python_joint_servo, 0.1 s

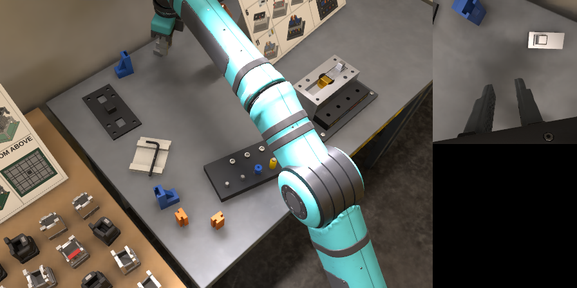R joints 22 41 41 6 91 136, 989 -352 99, 14 5 -99, 38 -92 1, 27. Camera 428 200 823, 32 -44 -84, -81 -59 0
arm.servo_j([0.384, 0.721, 0.711, 0.096, 1.593, 2.374])
arm.gripper.move(0.027)

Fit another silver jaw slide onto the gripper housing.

arm.servo_j([0.418, 0.722, 0.739, 0.220, 1.369, 2.485])
